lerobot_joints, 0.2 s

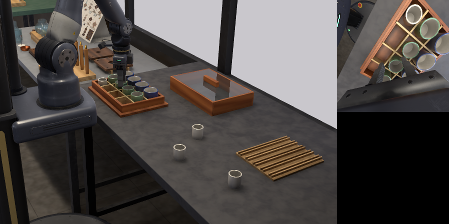R joints -16 26 120 1 33 51, 342 85 90, 0 1 -100, 58 81 1, 49. Torso joints 566. Base. Camera -392 -1458 790, 47 76 -44, 86 -52 3
{"j1.pos": -16.4, "j2.pos": 26.3, "j3.pos": 120.5, "j4.pos": 0.8, "j5.pos": 33.0, "j6.pos": 51.5, "grip.pos": 44, "t1.pos": 566.3, "forward.pos": 0.0, "left.pos": 0.0, "turn_left.pos": 0.0}

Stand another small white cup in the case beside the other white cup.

{"j1.pos": -5.6, "j2.pos": 26.7, "j3.pos": 119.9, "j4.pos": 0.0, "j5.pos": 33.1, "j6.pos": 41.3, "grip.pos": 44, "t1.pos": 566.3, "forward.pos": 0.0, "left.pos": 0.0, "turn_left.pos": 0.0}
